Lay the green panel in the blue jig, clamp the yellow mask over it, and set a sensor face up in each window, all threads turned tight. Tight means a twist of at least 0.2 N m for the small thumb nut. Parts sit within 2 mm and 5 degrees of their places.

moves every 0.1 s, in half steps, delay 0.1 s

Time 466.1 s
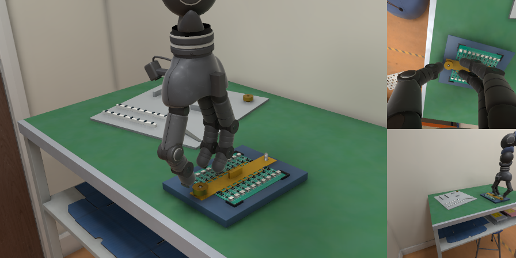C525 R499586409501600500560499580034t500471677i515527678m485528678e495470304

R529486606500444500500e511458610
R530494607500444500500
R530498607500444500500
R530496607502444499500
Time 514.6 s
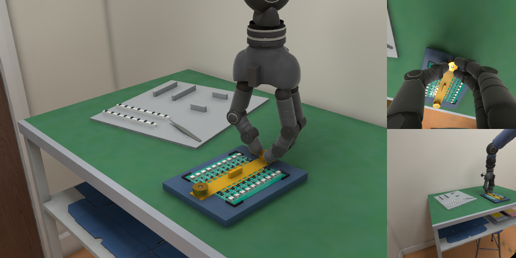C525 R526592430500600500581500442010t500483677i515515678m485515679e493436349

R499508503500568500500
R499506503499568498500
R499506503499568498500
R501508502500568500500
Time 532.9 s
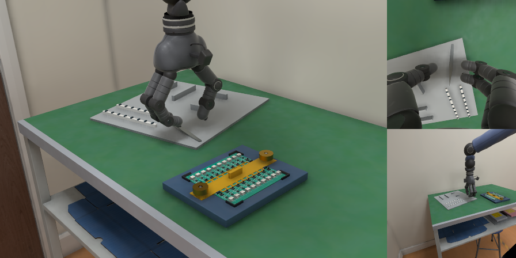C525 R490593467500600500418500443046t500460667i515527661m485529661e495460368

Rt500507496i500495500m500495500
Rt500506499i500496500m500496500
Rt500505500
Rt500508500
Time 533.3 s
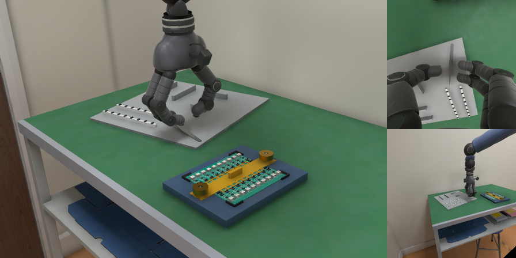C525 R490593467500600500418500443029t500470658i515521660m485522660e495460368

Rt500506500
Rt500505500
R498504501t500500499i500498499m500498499
R499518505t500502499i500497499m500497499
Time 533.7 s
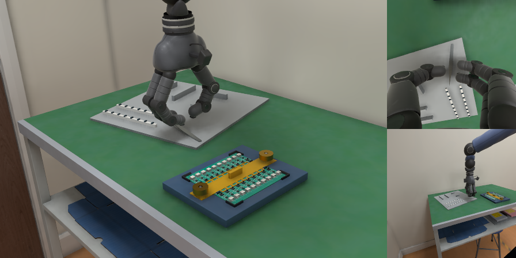C525 R490593467500600500418500443020t500478658i515520660m485520660e495460368

R497526506t500501500i500499500m500499500
R496526505t500501501i500501501m500501501
R497516502499502498500
hold
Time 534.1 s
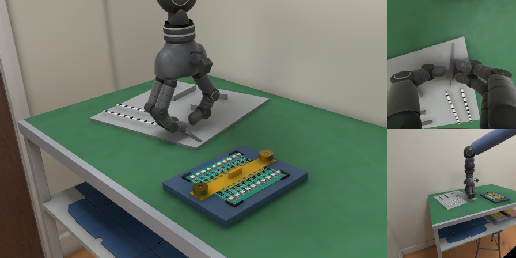C525 R490599468500600500418500443018t500479658i515519660m485519660e495464370

Rm500501500
hold
hold
R498500501
R498504501
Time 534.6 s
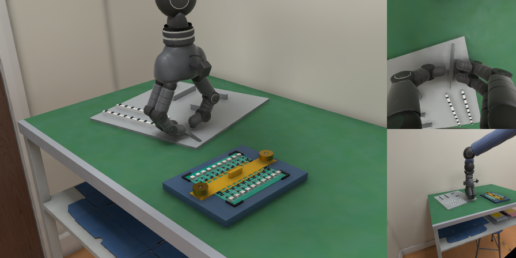C525 R490599468501600500417500444018t500479659i515519660m485520660e495464370

R497508499
R497508499
R498508501
R498508501
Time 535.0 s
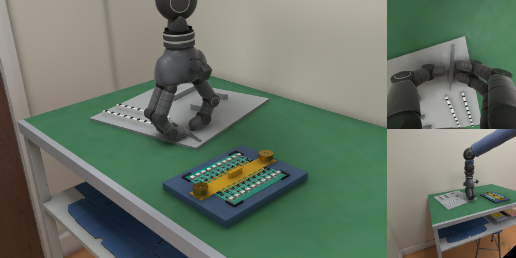C525 R490601468501600500417500444018t500479659i515519660m485520660e495465371

R497496499
R497496499
hold
hold
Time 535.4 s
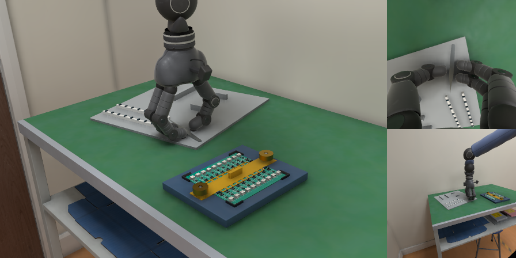C525 R490601468501600500417500444018t500479659i515520660m485520660e495466371

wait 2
Rt500504500i500496500m500497500
Rt500505500i500495500m500495500
Rt500505500i500495500m500495500
Rt500504500i500495500m500495500
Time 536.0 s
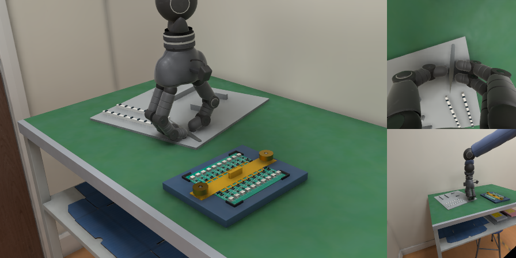C525 R490601468501600500417500444013t500482659i515517660m485518660e495466371

Rt500503500i500495500m500495500
Rt500503500i500495500m500495500
Rt500504500i500495500m500495500
Rt500499500i500500499m500498500
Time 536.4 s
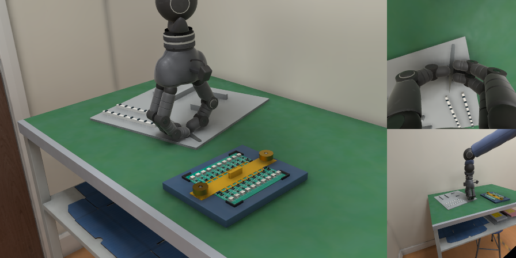C525 R490601468501600500417500444004t500486659i515511660m485512660e495466371

R498500501t500501498i500498498m500499499
Rt500502497i500497497m500498498
Rt500503498i500498499m500499499
Ri500498499m500498499
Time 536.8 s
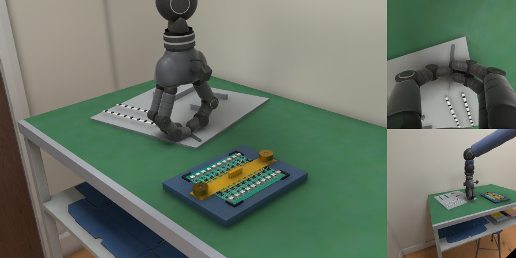C525 R491601468501600500417500444002t500486658i515510659m485511660e495466371

hold
R496500500
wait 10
R498494501
R498490501
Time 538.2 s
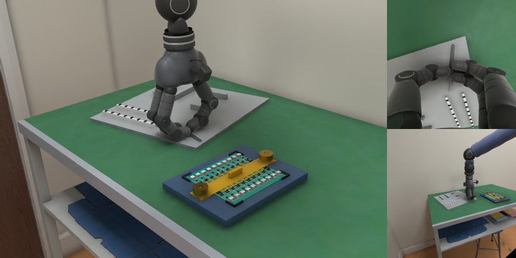C525 R490601468501600500417501444002t500486658i515510659m485511660e495466371

R498484501
R497476499
R498460497t500502499i500498500
R498446489500502500500
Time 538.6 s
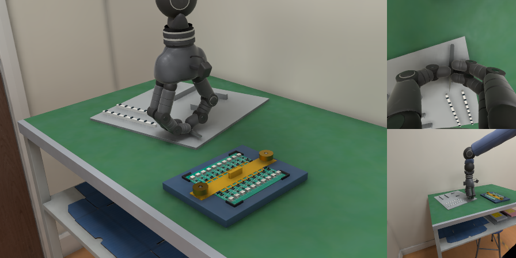C525 R490599468501600500417500444000t500487658i515509659m485510659e495464370

R500444472500520500500m500498500
R503454454500540500500
R508472438498552501500t500502499
R508486430498554501500i500498499m500498499e512508433
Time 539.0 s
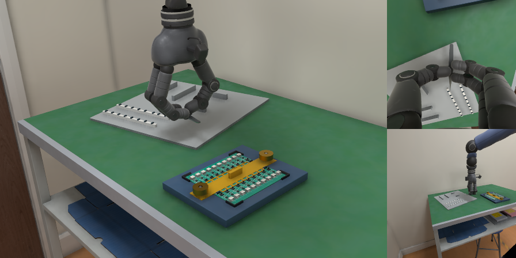C525 R491588461501600500408501460000t500487658i515508660m485509660e496460358

R506496427500554500500e510510429
R507498429500556500500e509514428
R506498427500556500500e506516427
R507496429500556500500e504514431
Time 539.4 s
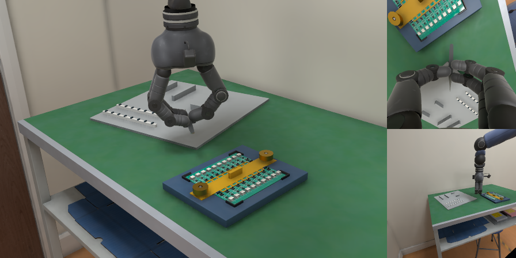C525 R493587448501600500400501494000t500487658i515508660m485509660e498461347

R505498430498554501500
R507496429498554501500
R506500427500556500500e497506428
R506498427500556500500e494482430
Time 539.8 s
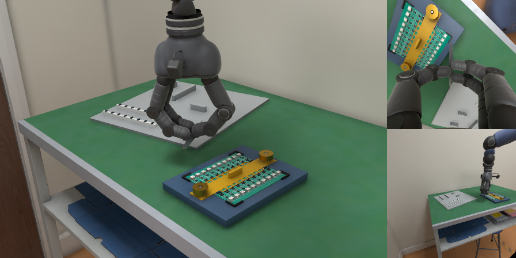C525 R495587432500600500406500533000t500487658i515508660m485509660e498463331

R507496429500554500500e491482438
R507496429498554501500e492498431
R507500429498556501500e491510429
R506506431500554500500
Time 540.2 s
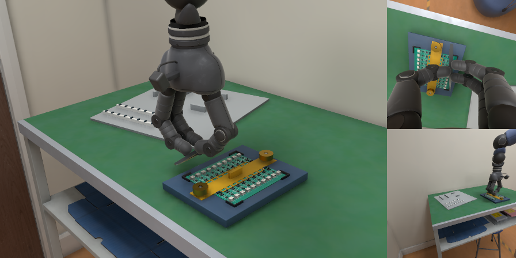C525 R497587417500600500426500568000t500487658i515508660m485509660e497461316

R504516447500542500500
R501522467498526501500
R499516487497512499500
R499504498499504498500
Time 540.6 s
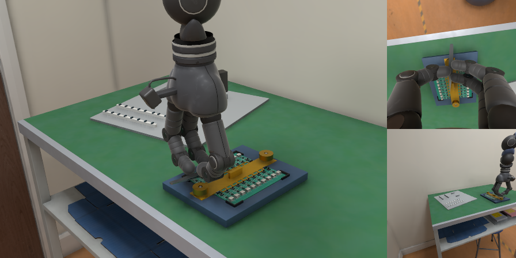C525 R498591406500600500451500587000t500487658i515508660m485509660e495464305

hold
R497496499
hold
hold
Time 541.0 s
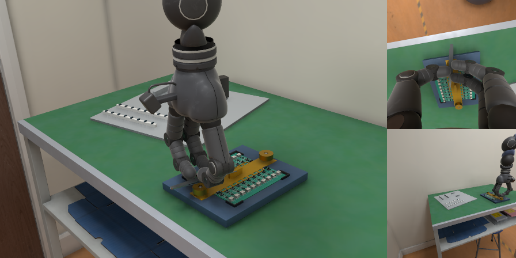C525 R499591405500600500452500588000t500487658i515508660m485509660e495465305

hold
R497498502500502500500
R494502501500504500500
R494506501500504500500
R496506500500504500500
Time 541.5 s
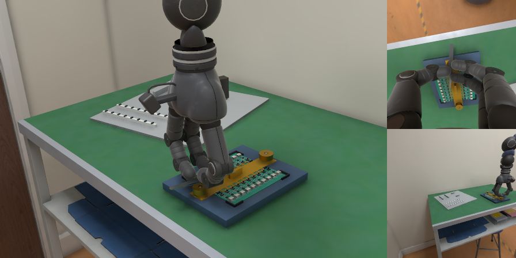C525 R498592405500600500453500588000t500487658i515508660m485509660e495465305

R498506501
R498506501
R498508501
R497508499
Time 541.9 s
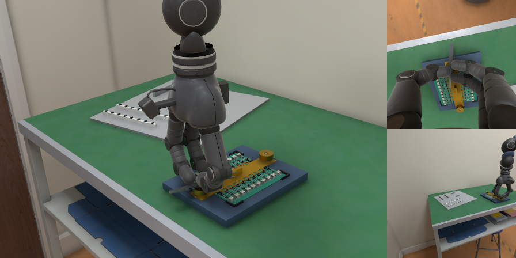C525 R498594405500600500455500589000t500487658i515508660m485509660e495466305

R497508499
R498496501
hold
hold
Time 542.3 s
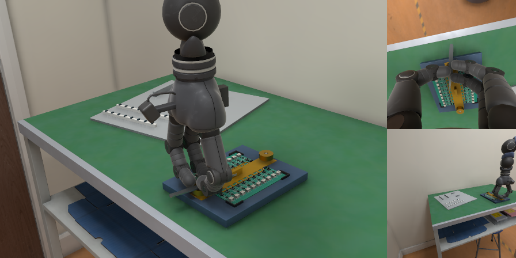C525 R498595405500600500455500589000t500487658i515508659m485509659e495467305

hold
hold
hold
Rt500502500
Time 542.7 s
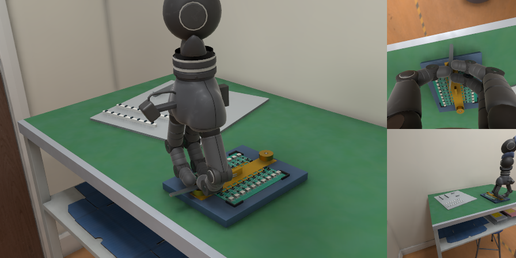C525 R498595405500600500455500589000t500487658i515508659m485509659e495467305

Rt500501500i500499500m500499500
R497496499t500499500i500501500m500501500
Rt500497500i500502500m500502500
Rt500496500i500504500m500504500
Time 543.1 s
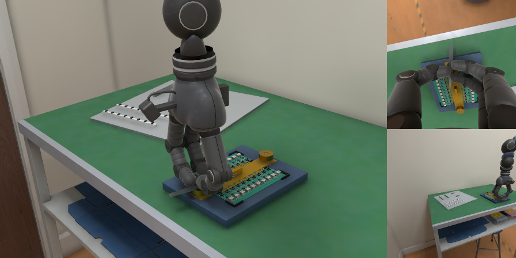C525 R498595405500600500455500589000t500486658i515509659m485510659e495467305

Rt500495500i500505500m500505500
Rt500497500i500506500m500507500
Ri500505500m500505500
Rm500503501
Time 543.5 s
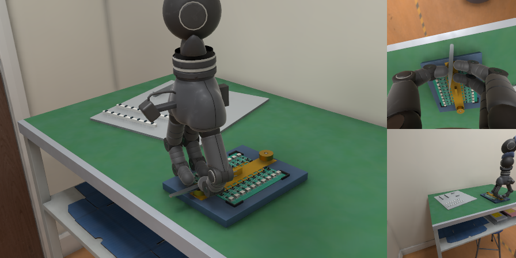C525 R498595405500600500455500589010t500482658i515514660m485515659e495467305

hold
hold
Rt500500501
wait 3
R497496502
R497494502
R498492501
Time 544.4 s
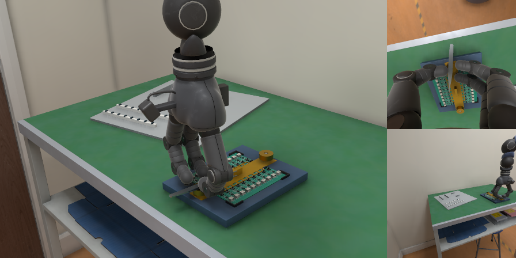C525 R498594405500600500455500589013t500482659i515516660m485517660e495467305

R497486499
R497476499
R497464502
R497462502
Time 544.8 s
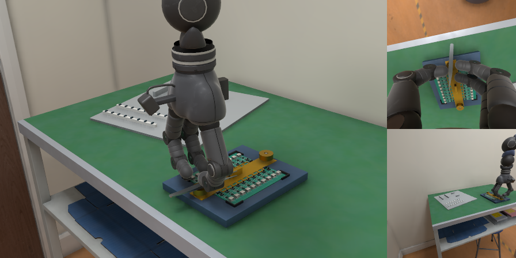C525 R498590405500600500455500589013t500482659i515516660m485517660e495465304

R498466501
R497480499
hold
R497498499
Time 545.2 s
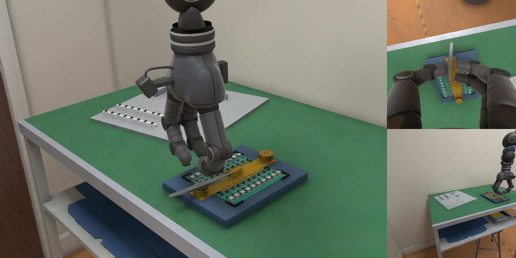C525 R498586405500600500455500589013t500482659i515516660m485517660e494463303

hold
Rt500499500i500501501
Rt500491508i500509508m500508508
Rt500469519i500531519m500531518
Rt500446519i500550519m500550519
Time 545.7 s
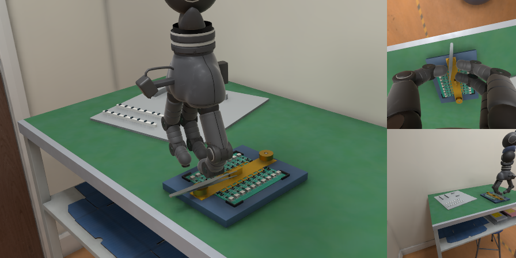C525 R498586405500600500455500589023t500477664i515522665m485522665e494463303

Rt500440509i500557510m500557510
Rt500461500i500540501
Rt500480497m500521498
Rt500491497i500512497m500512497
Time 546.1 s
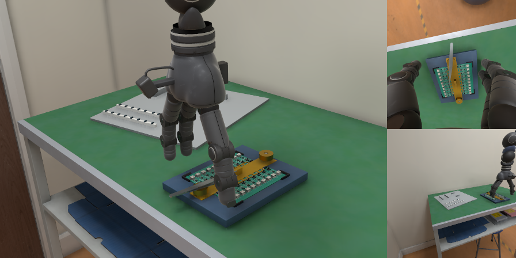C525 R498586405500600500455500589145t500415678i515582680m485582680e494463303

Rm500507498
Rt500497499i500505499
R498494501504500502500t500512500i500491500m500492500
R497490499509500504500i500488500m500489500
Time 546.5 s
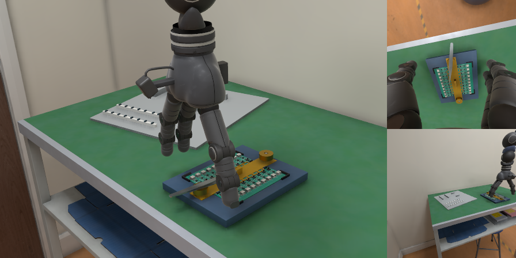C525 R498586405499600501455499589152t500411677i515588678m485588679e494463303

R496488498513500506500t500512500i500489500m500489500
R496486498516500507500t500507499i500490499m500490499
R498486497516500507500t500506500i500489500m500490500
R497488495514500508500t500505500i500489500m500490500e484506454
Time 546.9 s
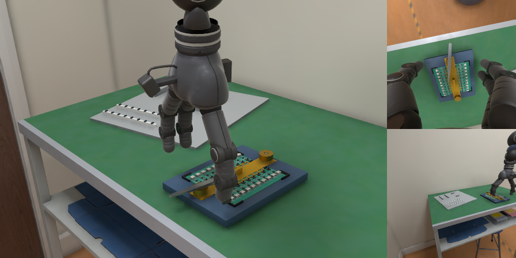C525 R498584405495599510455489589127t500424677i515574678m485574678e492465295

R497488495514500508500t500506500i500488500m500489500
R497488495516500507500t500507500i500489500m500489500
R498490492516500507500t500507500i500489500m500489500
R495490491516500507500t500508500i500488500m500489500
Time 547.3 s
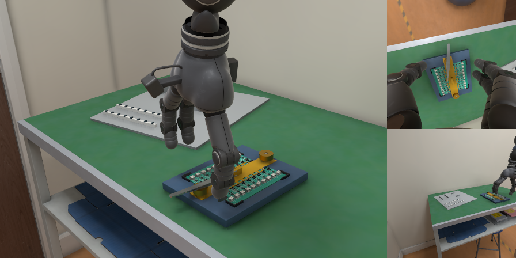C525 R498582404490598520456478587106t500432677i515560678m485561678e489466286

R495490491514500508500t500508500i500488500m500489500
R495490491514500508500t500509500i500488500m500489500
R495492491516500507500t500509500i500488500m500488500
R495492491516500507500t500509500i500488500m500488500
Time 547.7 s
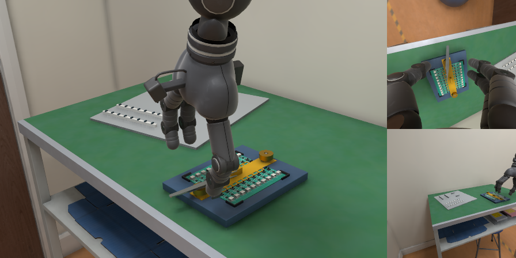C525 R497580402484594531457465584079t500443677i515544678m485546678e484469274

R496492489516500507500t500509500i500488500m500488500
R497492490516500507500t500511500i500488500m500487500
R497492490514500508500t500512500i500487500m500487500
R495494491514500508500t500512500i500488500m500487500
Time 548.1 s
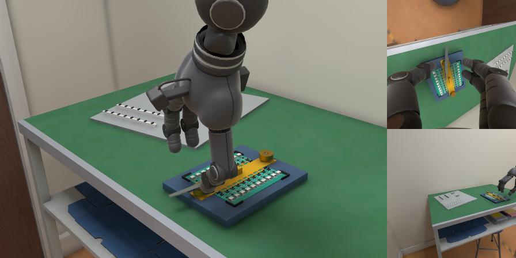C525 R497579400480590539459456580056t500454677i515531678m485533679e480472267

R495494491516500507500t500512500i500489500m500488500
R494494490516500507500t500513500i500494500m500494500
R496492489516500507500t500513500i500496500m500495500
R494494490514500508500t500513500
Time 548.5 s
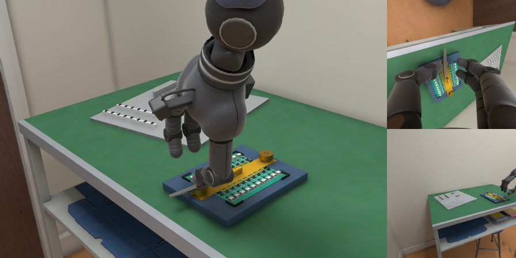C525 R496578398475584548462446575029t500469677i515520678m485521679e476475260

R496494489514500508500t500502499i500497499m500495499e481508472
R497494490515500505500t500503500i500499500m500499500e481506472
R497494490515500505500t500503500
R494496490516500507500i500501500m500501500
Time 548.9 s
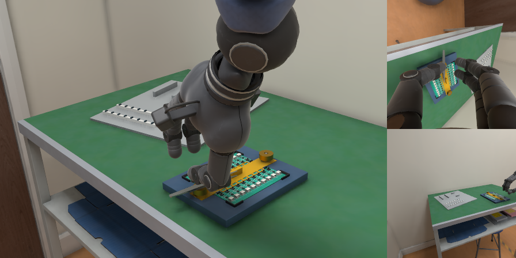C525 R496577396472577557464437569019t500477677i515518678m485518678e472476254

R494494490514500508500
R494494490514500508500
R495494491516500507500
R495496491516500507500
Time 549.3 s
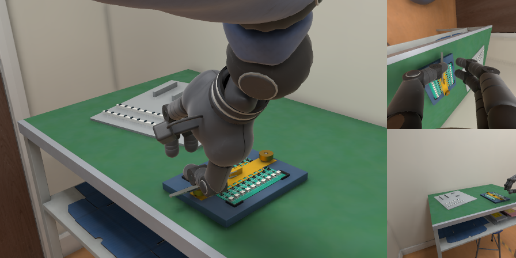C525 R495577394467569564468428562016t500480677i515519678m485518678e468478249

R498498492513500506500
R497508495
R497516499
R497520502
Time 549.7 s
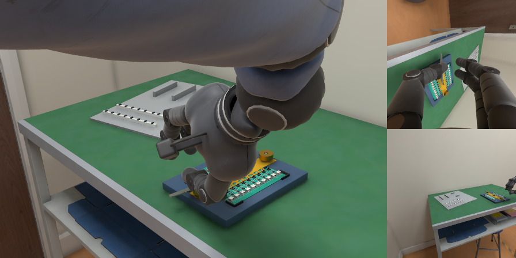C525 R495578392465563569471423556016t500480677i515519678m485519678e465481246

R497520502
R497518499
R497518499
R498518501
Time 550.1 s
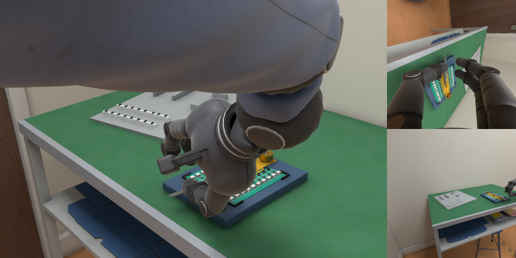C525 R494582392465563569471423556016t500480677i515519678m485519678e466482247

R498518501
R498518501
R496514500
hold
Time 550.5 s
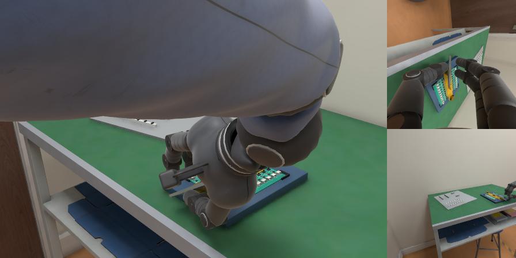C525 R494587393465563569471423556016t500480677i515519678m485519678e467484248

hold
R498496501
hold
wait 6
R493506508
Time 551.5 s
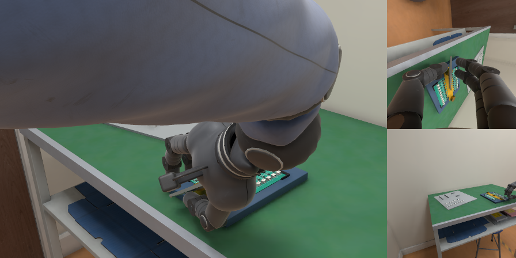C525 R494587393465563569471423556016t500480677i515519678m485519678e467484248

R490514518499502498500e510500513
R486518524
R488516523
R487516521
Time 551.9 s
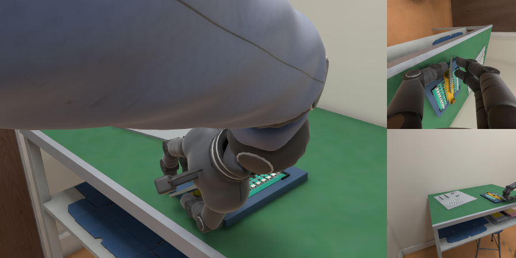C525 R493591396466564569471423557016t500480677i515519678m485519678e469484250

R490514518
R491506512
hold
hold
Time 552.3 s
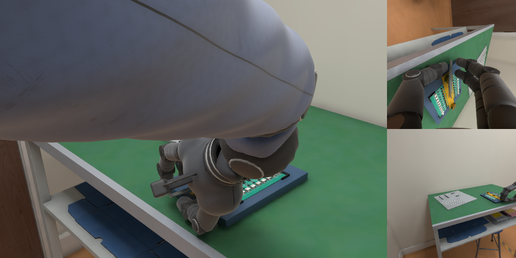C525 R491593399466564569471423557016t500480677i515519678m485519678e470486253

R497498499
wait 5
Rt500506500i500495500m500495500
R500498500
Rt500506500i500495500m500494500
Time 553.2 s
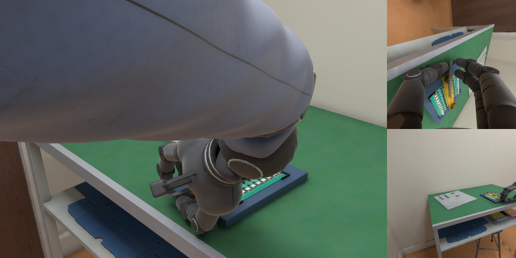C525 R491593399466564569471423557011t500483677i515517678m485517678e470486253

Rt500506500i500495500m500494500
Rt500506500i500495500m500494500
R496496500i500495500m500499500
Rt500501500i500498500m500497499
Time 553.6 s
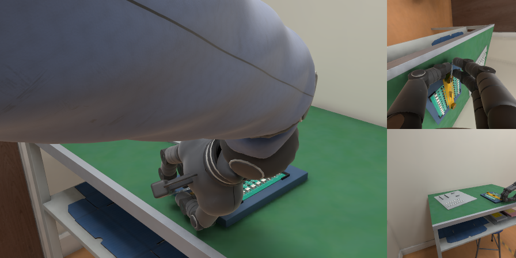C525 R492594399466564569471423557000t500489677i515512678m485512679e470486253

Rt500504498i500497499m500495498
R498498501t500505497i500497498m500494497
Rt500506497i500496498m500494498
hold
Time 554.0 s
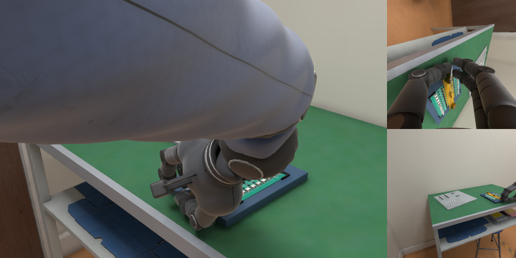C525 R491594399466564569471423557000t500490677i515511678m485511678e470486253

Rt500505498
hold
hold
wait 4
R497492502483500491500t500507498i500494498m500494498
